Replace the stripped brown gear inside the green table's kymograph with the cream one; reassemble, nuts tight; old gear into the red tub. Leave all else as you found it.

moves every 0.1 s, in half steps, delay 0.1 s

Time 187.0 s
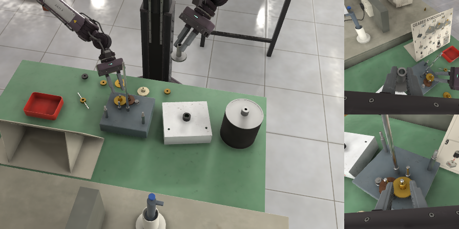C553 R455790492532564430409500459030e368710567 L514709472445564447431500572017e612678551

R510524479
R507516485
R504508493
hold
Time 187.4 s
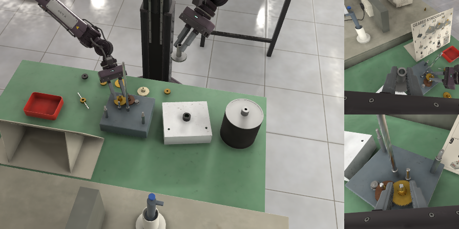C553 R457795488531564430409500459030e371713563 L514709472445564447431500572017e612678551

hold
R499498504500502500470
hold
hold
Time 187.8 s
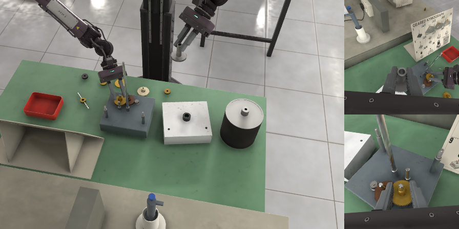C553 R457795488531564430408500460030e372714563 L514709472445564447431500572017e612678551

hold
hold
hold
hold
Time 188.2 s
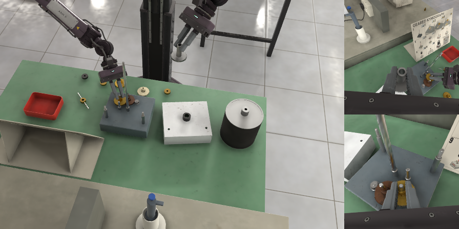C553 R457795488531564430408500460014e372714563 L514709472445564447431500572017e612678551

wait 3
R499476502
R499452502
R499438502
R497436503
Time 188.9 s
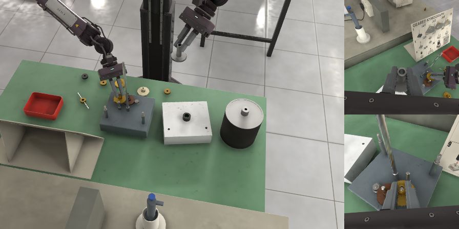C553 R457789488531565430409500460013e369710564 L514709472445564447431500572017e612678551

R491440508
R480452517
R458494530
R439536543500502500500
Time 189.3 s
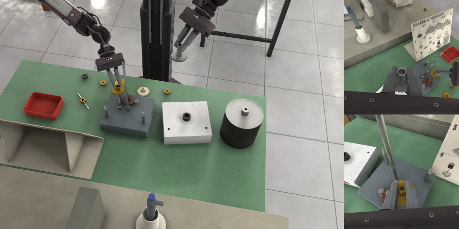C553 R455778489531565430409500460013e365705568 L514709472445564447431500572017e612678551

R431556549498504499500
R431558549498504499500e486494541
R435564547500504500500
R443570541499504502500
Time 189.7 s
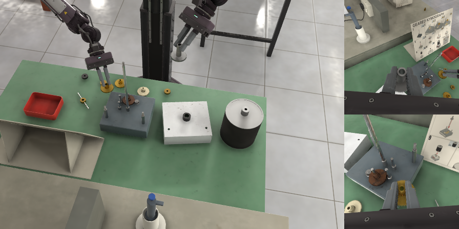C553 R441788499530564429408501462013e361704578 L514708472445564447431500572017e612678551

R458576533
R473574522500502500500
R485562511
R496544505
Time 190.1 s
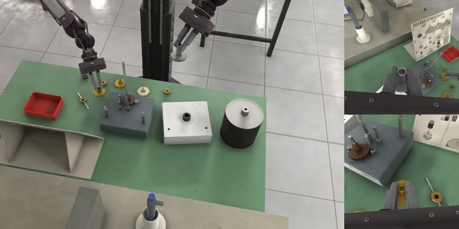C553 R431805506528564429407500464013e362708581 L514708472445564447431500572017e612678551

R500530503
R500518503
R500508503
hold
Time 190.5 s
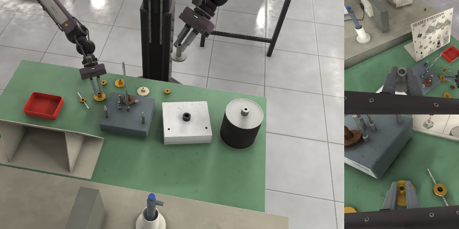C553 R431813507528564429407500464013e365713579 L514709472445564447431500572017e612678551

hold
hold
R500502503500500500517
hold
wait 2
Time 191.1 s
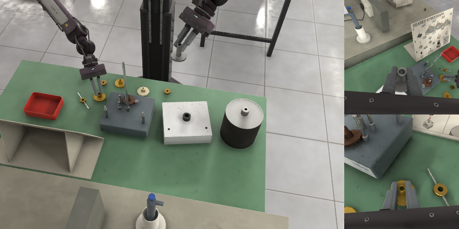C553 R431813507528564428407500464013e365713579 L514709472445564447431500572017e612678551

hold
R499498502
hold
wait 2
R493484520
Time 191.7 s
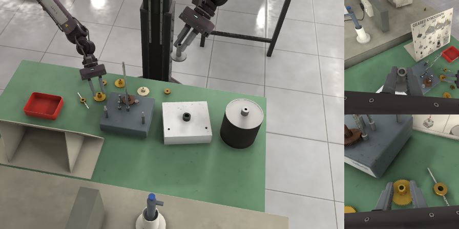C553 R431813507528564429407500464030e365713579 L514709472445564447431500572017e612678551

R490464536
R515448529
R547440509500498500500
R571444488500496500500e505500473
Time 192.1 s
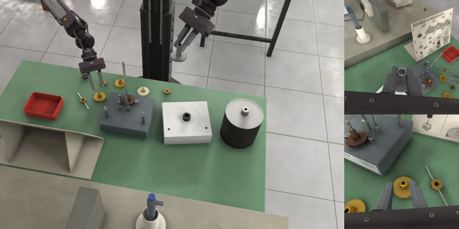C553 R433805512528564429407500464030e362708583 L514708472445564447431500572017e612678551

R586450471500496500500
R592452464500496500500
R588456463500496500500
R577468461500496500500
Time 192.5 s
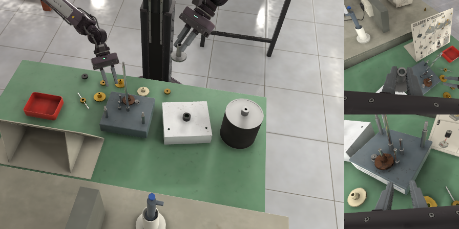C553 R449795506530564429408500461030e365711576 L514709472445564447431500572017e612678550

R564484460
R540500466
R519508475
R506506487
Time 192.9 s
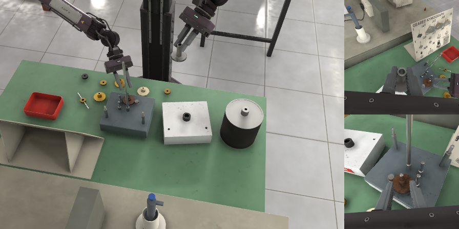C553 R463791497531564430408500460030e371716565 L514709472445564447431500572017e612678551

hold
hold
hold
hold
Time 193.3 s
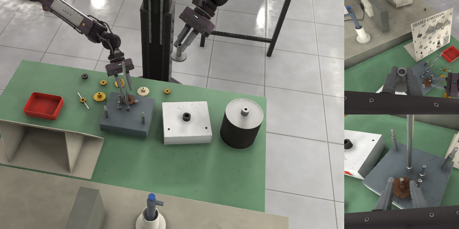C553 R464792495531564430408500460030e373717564 L514709472445564447431500572017e612678551

hold
hold
R502512491500498500500
R506522481
R507522480
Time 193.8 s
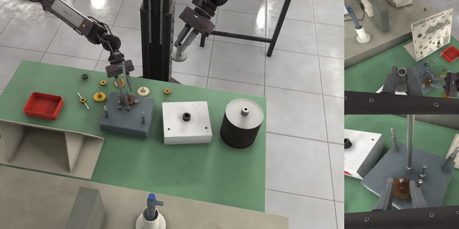C553 R465794493531565430409500459030e373717563 L514709472445564447431500572017e612678551

R507516485
R502508494
hold
hold
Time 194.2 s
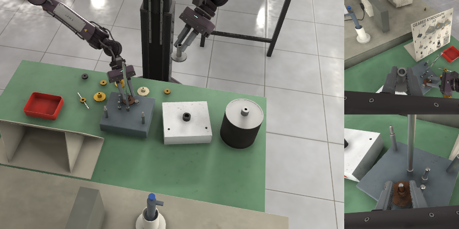C553 R466797490531565430409500459030e376719561 L514709472445564447431500572017e612678551

R500498503500500500470
hold
hold
hold
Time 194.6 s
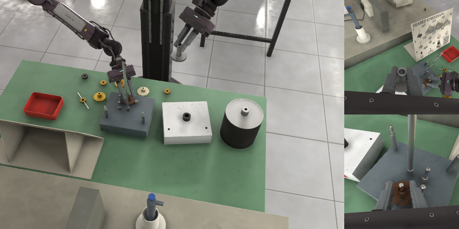C553 R466797490531565431409500459030e376719561 L514709472445564447431500572017e612678551

hold
hold
hold
hold
R497476503
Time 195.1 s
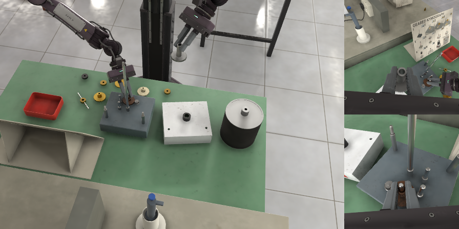C553 R466797490531565431409500459013e376719561 L514709472445564447431500572017e612678551

R497452503
R499438502
R499434502e483470498
R496430502
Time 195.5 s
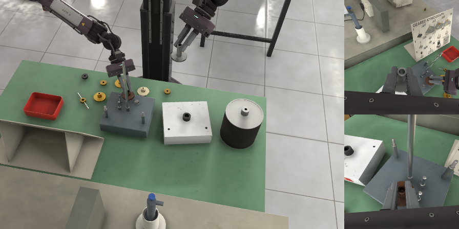C553 R466786490531565431409500459013e373716562 L514709472445564447431500572017e612678551

R486436501500502500500
R452466501500508500500
R415496500500514500500
R397512500498518499500
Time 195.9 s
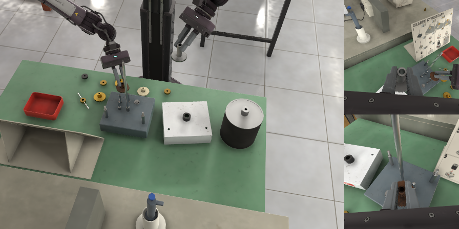C553 R458776490528565429407500463013e368709565 L514709472445564447431500572017e612678551

R394518500498520499500
R392520499500520500500
R395520499499518502500
R395518499499518502500
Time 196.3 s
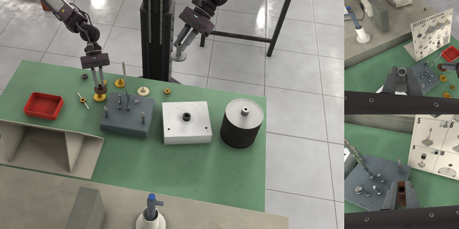C553 R434780490518565426403500477013e361704577 L514708472445564447431500572017e612678551

R395520499500518500500
R397520500500518500500
R397518500500520500500e492480522
R395518499500520500500e493480518
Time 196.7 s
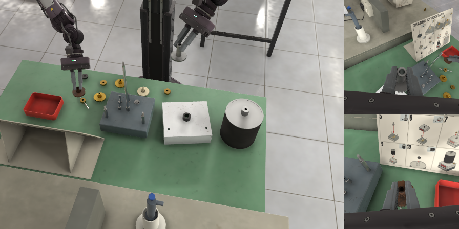C553 R411785490507565424400500491013e358699586 L514709472445564447431500572017e612678551

R395520499500518500500
R395520502500518500500
R398518501502518501500
R409518501502516501500
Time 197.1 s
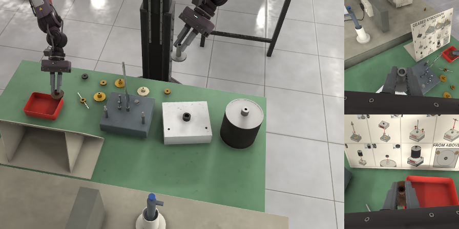C553 R387790490496565424400500505013e357695591 L514709472445564447431500572017e612678551

R425520501499514502500
R453524502499510502500
R483524501
R497514503
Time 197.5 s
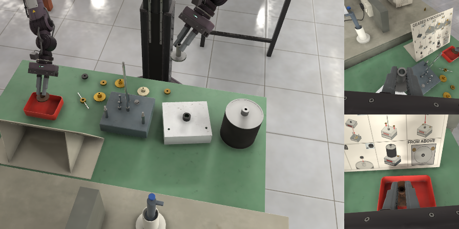C553 R373796490489565425401500514013e357696591 L514708472445564447431500572017e612678551

hold
hold
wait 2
R500498500
hold
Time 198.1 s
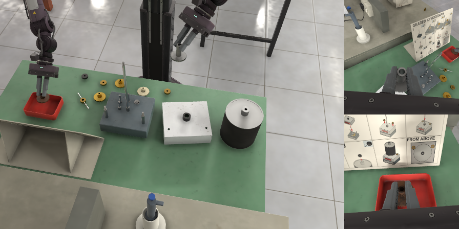C553 R373796490489565425401499514013e357696591 L514708472445564447431500572017e612678551

R503498500
hold
hold
hold
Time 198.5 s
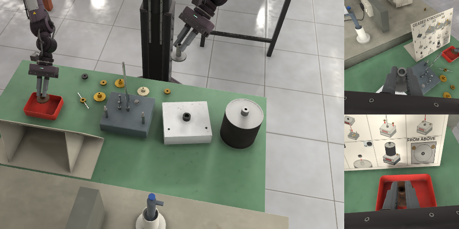C553 R374796489489565425401499514013e357697591 L514709472445564447431500572017e612678551

R499516507
R498534509
R499544507500502497500
R500546506
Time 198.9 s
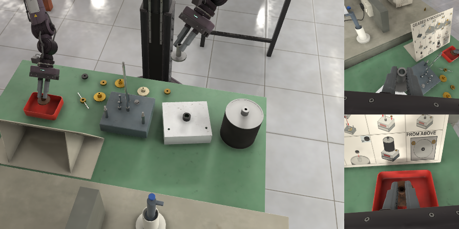C553 R373801490489565425401500514013e358699590 L514708472445564447431500572017e612678551

R500542506
R500532503
R500522503
R502514501
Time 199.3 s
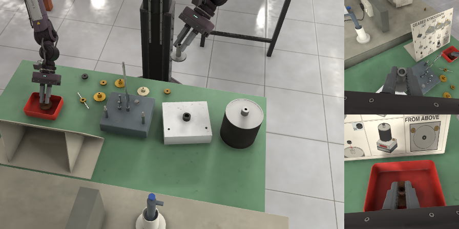C553 R373810491489565425401501515013e360704586 L514709472445564447431500572017e612678551

R500508503
Re502500489
hold
hold
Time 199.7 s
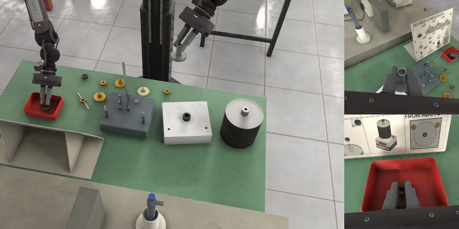C553 R373812491489565425401500515013e360705584 L514708472445564447431500572017e612678551

R502500501500500500517
hold
hold
hold
hold
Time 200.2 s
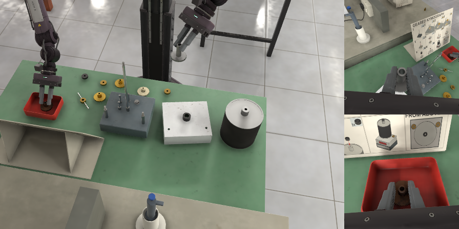C553 R373812491489565425401500515030e361705584 L514709472445564447431500572017e612678551

hold
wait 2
R501474514
R506448527
R519436535500494500500
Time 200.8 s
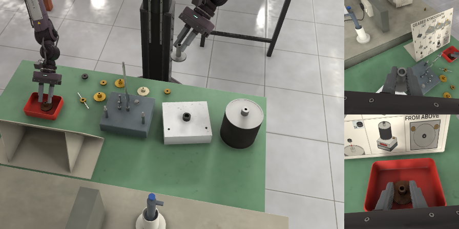C553 R373808493489565425401500515030e360704586 L514709472445564447431500572017e612678551

R540440540500488500500
R572464539500478500500
R599490536500470500500
R610504532498466499500
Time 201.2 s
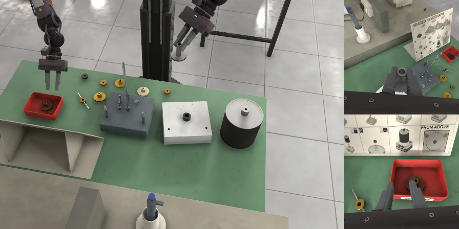C553 R389798502501565424400500499030e357696594 L514708472445564447431500572017e612678551

R611508531498464499500
R611508533500464500500
R611506533499466502500
R611506533500466500500e508522473
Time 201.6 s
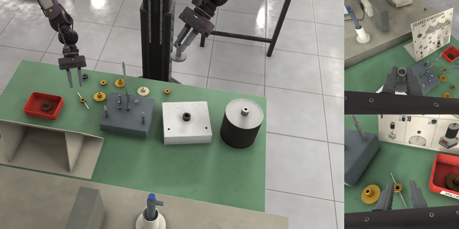C553 R411800507519565426403500476030e358699593 L514709472445564447431500572017e612678551

R613506535500464500500
R610506535498464499500
R610508538500464497500
R609506536500466500500
